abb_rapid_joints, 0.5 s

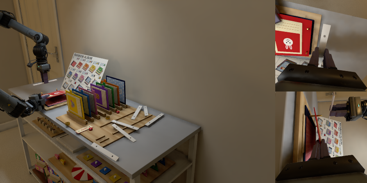R joints -21 -9 -4 64 -36 34 47, 339 5 59, 86 51 -3, -5 14 99, 5. L joints 64 34 -101 93 -65 -24 147, 408 169 114, 1 0 -100, 0 100 0, 19. Torso joints 631. Base. Camera -167 -1313 555, 66 67 -34, 71 -71 -1
T_ROB_R: MoveAbsJ [-21.2,-8.7,-3.7,63.8,-36.2,33.5,47.5], vmax, fine, tool0;
T_ROB_R: g_MoveTo 5.3;
T_ROB_L: MoveAbsJ [63.5,33.8,-100.5,93.4,-65.1,-23.6,146.5], vmax, fine, tool0;
T_ROB_L: g_MoveTo 19.1;
Set_torso [631.0];
Set_base [0.0,0.0,0.0];

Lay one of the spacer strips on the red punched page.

T_ROB_R: MoveAbsJ [-20.3,-8.7,-4.3,61.7,-34.5,33.9,45.3], vmax, fine, tool0;
T_ROB_R: g_MoveTo 0.2;
T_ROB_L: g_MoveTo 14.3;
